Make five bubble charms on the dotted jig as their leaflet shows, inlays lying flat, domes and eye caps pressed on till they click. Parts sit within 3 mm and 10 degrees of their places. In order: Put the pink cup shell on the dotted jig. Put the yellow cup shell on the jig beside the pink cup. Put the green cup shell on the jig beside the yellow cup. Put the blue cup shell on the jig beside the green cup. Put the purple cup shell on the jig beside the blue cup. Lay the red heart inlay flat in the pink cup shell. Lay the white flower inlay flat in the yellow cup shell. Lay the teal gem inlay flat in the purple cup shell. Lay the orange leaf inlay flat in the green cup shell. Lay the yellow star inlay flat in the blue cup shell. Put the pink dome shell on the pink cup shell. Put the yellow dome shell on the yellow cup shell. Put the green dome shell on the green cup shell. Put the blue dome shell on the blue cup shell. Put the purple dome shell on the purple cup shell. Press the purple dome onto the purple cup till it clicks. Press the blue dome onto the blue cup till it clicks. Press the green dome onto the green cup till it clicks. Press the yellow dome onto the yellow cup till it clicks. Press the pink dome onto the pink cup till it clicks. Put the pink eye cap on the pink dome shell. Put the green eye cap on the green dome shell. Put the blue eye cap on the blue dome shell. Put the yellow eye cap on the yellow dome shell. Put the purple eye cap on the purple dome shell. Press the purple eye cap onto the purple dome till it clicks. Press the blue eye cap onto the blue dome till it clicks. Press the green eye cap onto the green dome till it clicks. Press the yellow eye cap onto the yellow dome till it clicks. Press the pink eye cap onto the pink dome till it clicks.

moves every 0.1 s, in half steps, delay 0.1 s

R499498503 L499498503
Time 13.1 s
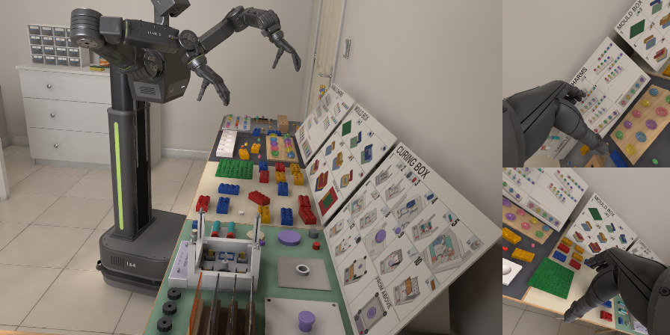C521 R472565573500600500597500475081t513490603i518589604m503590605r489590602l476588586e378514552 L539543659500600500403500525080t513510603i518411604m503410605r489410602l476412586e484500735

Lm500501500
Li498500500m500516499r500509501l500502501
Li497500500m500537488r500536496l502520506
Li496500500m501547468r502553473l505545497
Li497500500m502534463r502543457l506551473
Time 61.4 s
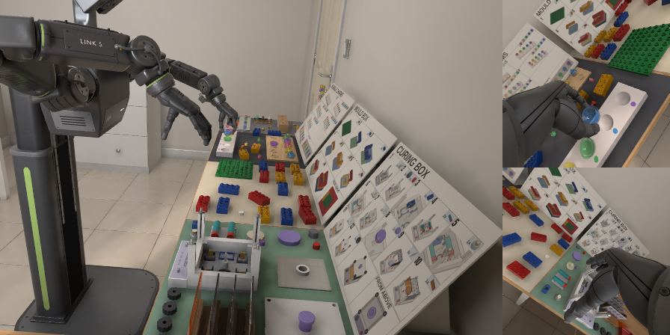C521 R466565462500600500600500498081t513490603i518589604m503590605r489590602l476588586e380514420 L483608626500600500406500533019t513483604i513440605m505462553r492465547l482465543e398549671

hold
hold
hold
hold
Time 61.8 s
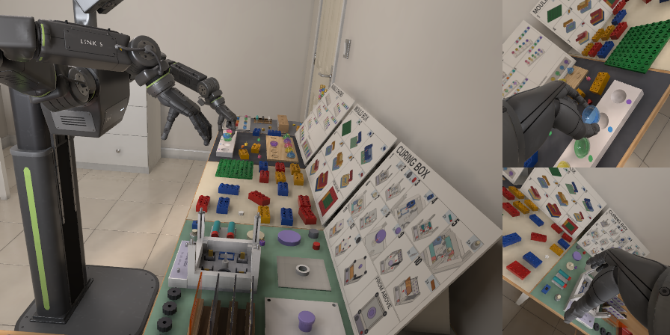C521 R466565462500600500600500498081t513490603i518589604m503590605r489590602l476588586e380514420 L483610626500600500406500533019t513483604i513440605m505462553r492465547l482465543e398549671

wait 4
L500510500
L500522502500500498500
L500532502
L500536502
L498534500
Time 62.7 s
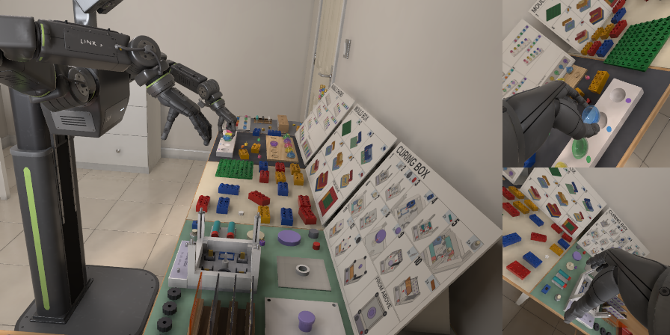C521 R466565462500600500600500498081t513490603i518589604m503590605r489590602l476588586e380514420 L483613626500600500406500533019t513483604i513440605m505462553r492465547l482465543e399549671

L498528500
L498520498
L500514500
hold
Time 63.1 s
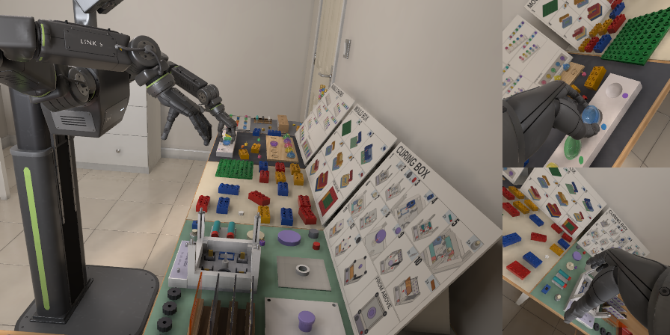C521 R466565462500600500600500498081t513490603i518589604m503590605r489590602l476588586e380514420 L483617626500600500406500533019t513483604i513440605m505462553r492465547l482465543e400550671

L498504500
hold
hold
Lt501493499i500506499
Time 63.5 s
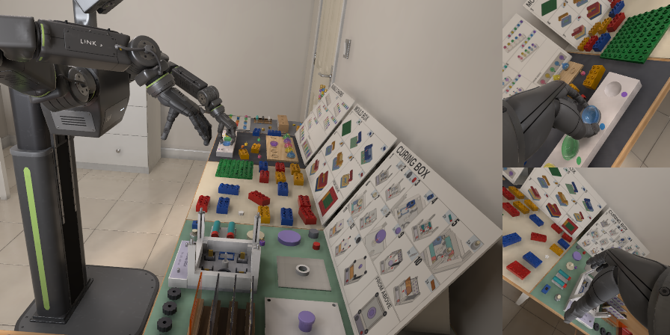C521 R466565462500600500600500498081t513490603i518589604m503590605r489590602l476588586e380514420 L483618626500600500406500533019t513483604i513440605m505462553r492465547l482465543e401550671

Lt500498500i500502500
Lt500501500i500499500
Lt500502500
Lt500502500i500498500
Lt500503500i500498500
Lt500507500i500494500m500500501r500500501l500500501
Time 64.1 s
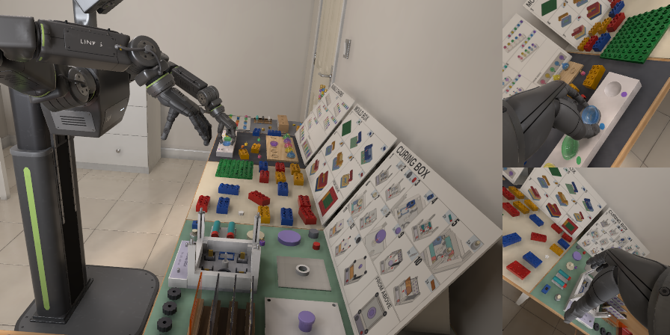C521 R466565462500600500600500498081t513490603i518589604m503590605r489590602l476588586e380514420 L483618626500600500406500533021t513484604i512438605m505462553r492465547l482465543e400550671

Lt500508500i500492500m500501505r500502503l501502502
Lt500508500i500492500m500502506r500501505l500501503
Li501494500m500501506r500501503l501502504
L498498500m500500505r500500502l500501505
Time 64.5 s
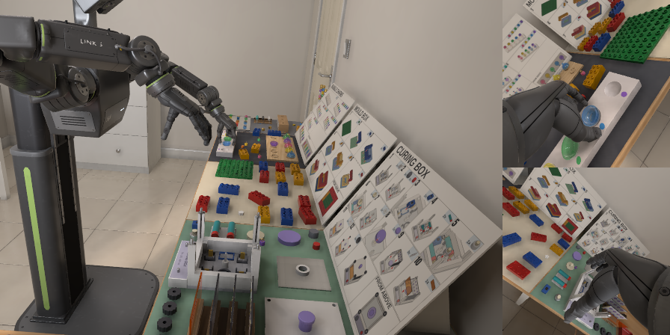C521 R466565462500600500600500498081t513490603i518589604m503590605r489590602l476588586e380514420 L483618626500600500406500533031t513491604i512431605m505464557r492466550l482467544e400550671

L498486500t500499500r500500502
L500472500t500498500i500501500
L506446501t500497500i499503500r500500502
L517428504
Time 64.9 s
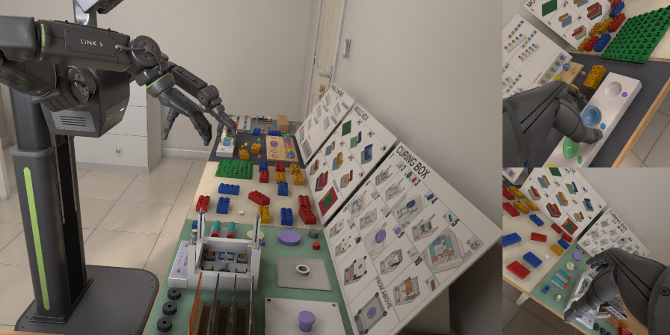C521 R466565462500600500600500498081t513490603i518589604m503590605r489590602l476588586e380514420 L483617626500600500406500533034t513492604i513428605m505464562r492466553l482468549e400550671

L546422512t500499500r500500502l500500501
L578428521i500501500
L607444529e580470479
L622462535e595468472
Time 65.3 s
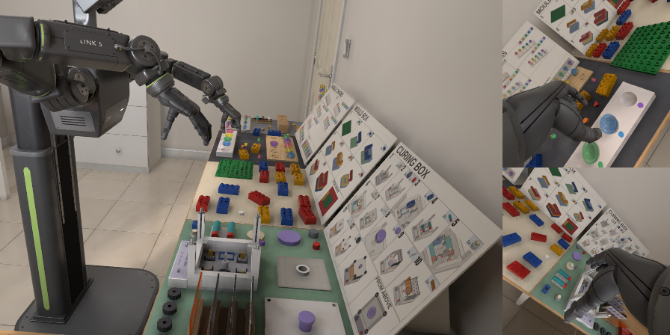C521 R466565462500600500600500498081t513490603i518589604m503590605r489590602l476588586e380514420 L488607628500600500406500533031t513490604i512431605m505464562r492466555l482468550e402548670

L630476536e606468463
L633486538
L635492540
L633496538
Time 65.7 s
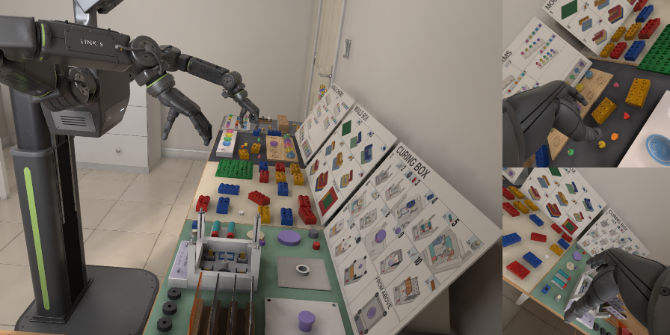C521 R466565462500600500600500498081t513490603i518589604m503590605r489590602l476588586e380514420 L508602633499600500406499534030t513490604i512431605m505464562r492466555l482468550e417543666

L620502534
L603506528
L574512520
L546518514
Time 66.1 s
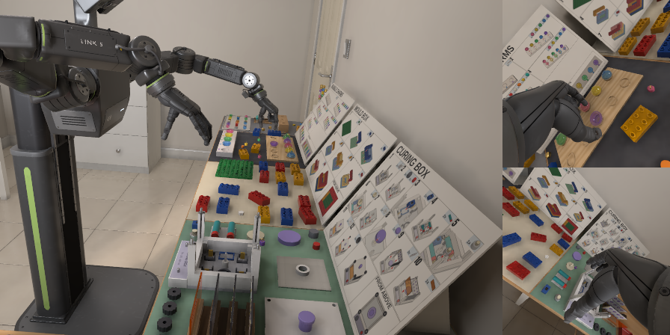C521 R467565462500600500600500498081t513490603i518589604m503590605r489590602l476588586e380514420 L527602639499600499406499534030t513490604i512431605m505464562r492466555l482468550e433544657

L523520509
L511520505
hold
L500508500
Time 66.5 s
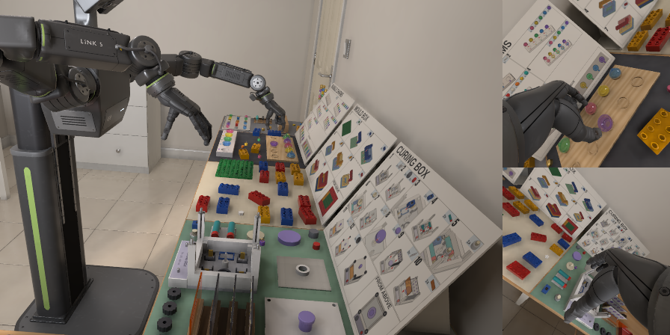C521 R466565462500600500600500498081t513490603i518589604m503590605r489590602l476588586e380514420 L533605640500600500406500534030t513490604i512431605m505464562r492466555l482468550e438547652

hold
hold
hold
hold
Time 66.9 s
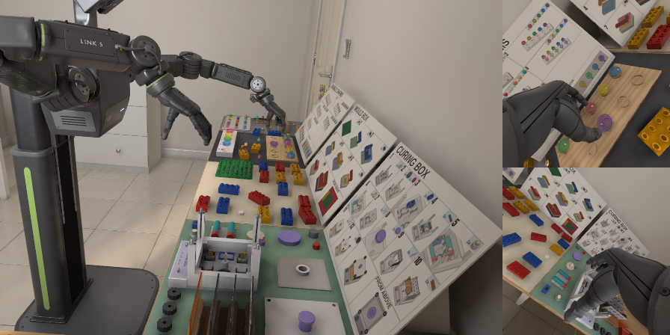C521 R466565462500600500600500498081t513490603i518589604m503590605r489590602l476588586e380514420 L533606640500600500406500533030t513490604i512431605m505464562r492466555l482468550e439548652

hold
L498498500
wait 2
L498508500
L498520500
L498534500
L498544500
L498548500
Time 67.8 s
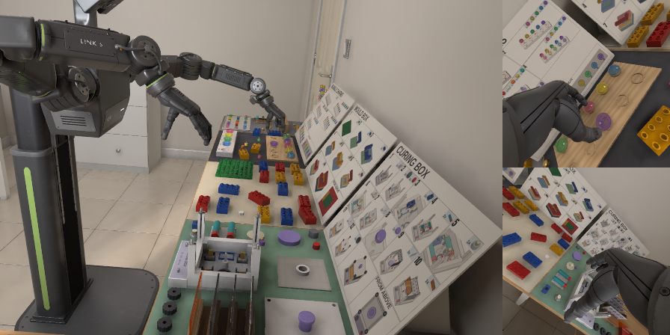C521 R466565462500600500600500498081t513490603i518589604m503590605r489590602l476588586e380514420 L533608641500600500406500533030t513490604i512431605m505464562r492466555l482468550e439549652

L496548501e509516491
L498540500e507516491
L498532498e507510491
L498522498
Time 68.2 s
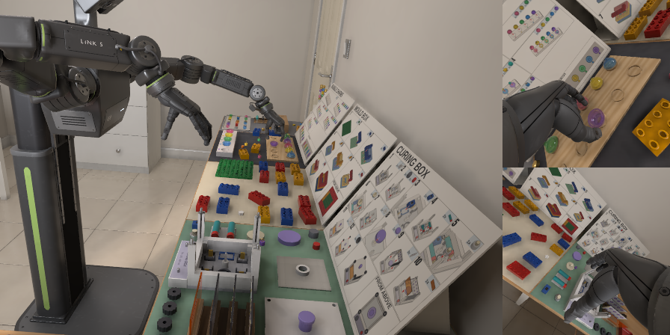C521 R466565462500600500600500498081t513490603i518589604m503590605r489590602l476588586e380514420 L533616641500600500406500533030t513490604i512431605m505464562r492466555l482468550e440552651

L498516500
L498510500
hold
hold
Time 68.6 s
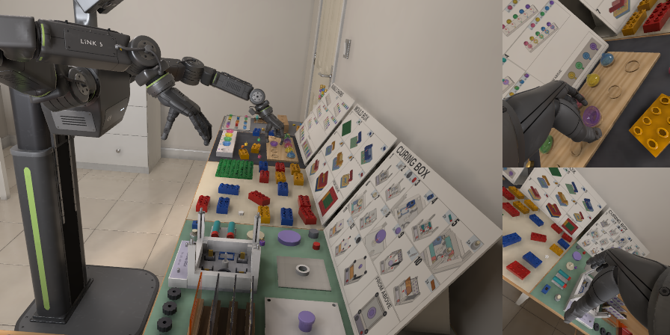C521 R466565462500600500600500498081t513490603i518589604m503590605r489590602l476588586e380514420 L533619641500600500406500533030t513490604i512431605m505464562r492466555l482468550e441553650

hold
hold
Lt500495500i500505500
hold
Li500505500
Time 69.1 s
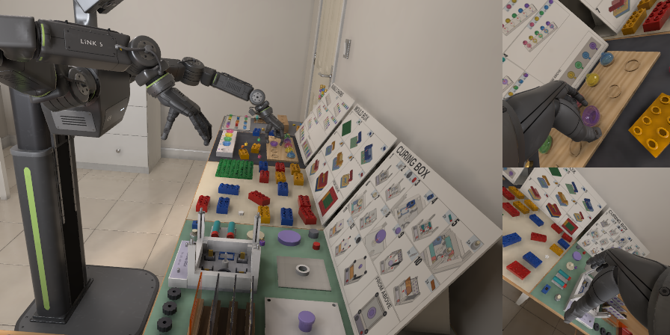C521 R466565462500600500600500498081t513490603i518589604m503590605r489590602l476588586e380514420 L533619641500600500406500533025t513487604i512435605m505464562r492466555l482468550e441553650

Lt500496500i500505500
Lt500496500i500505500
Lt500496500i500505500
Lt500501500i500501500
Lt500496499i501505499l500500499
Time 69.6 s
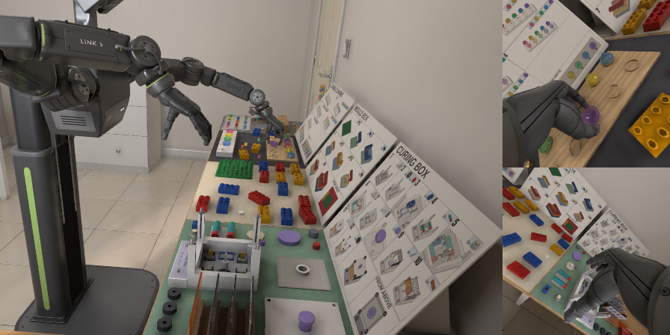C521 R466565462500600500600500498081t513490603i518589604m503590605r489590602l476588586e380514420 L533619641500600500406500533020t513484605i512439605m505464562r492466555l482468550e441553650

Lt500491498i501509498m500500497r500500498l501500498
hold
Lt501491499r500500497l501499498
Li501509499m500500497l501500498
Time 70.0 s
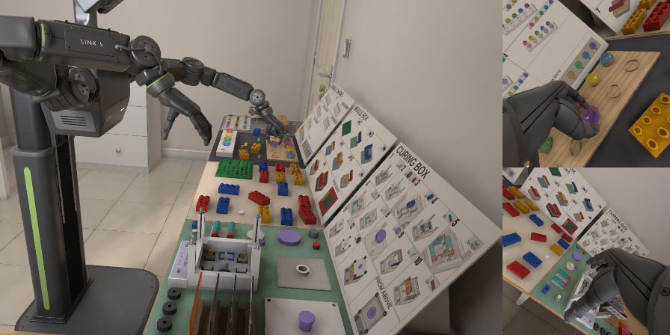C521 R466565462500600500600500498081t513490603i518589604m503590605r489590602l476588586e380514420 L533619641500600500406500533018t512483604i513440605m505464560r492466554l482468549e441553650

Lr500500498
Lm500500497r499500498l500500498
hold
Lm500500497r500500498l500500498
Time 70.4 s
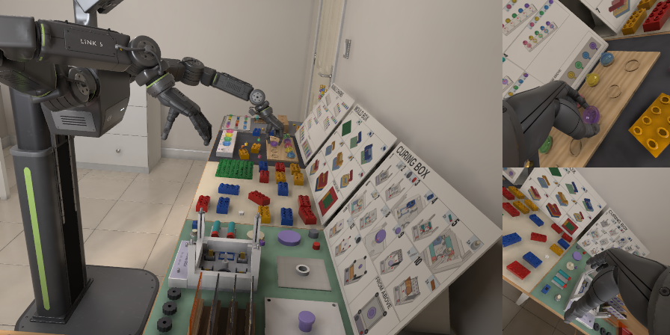C521 R466565462500600500600500498081t513490603i518589604m503590605r489590602l476588586e380514420 L533619641500600500406500533018t513483604i513440606m506463556r492466551l483467546e441553650

hold
L498490500r500499498l500499498
L498476500
L492454497m500499499
L481428491
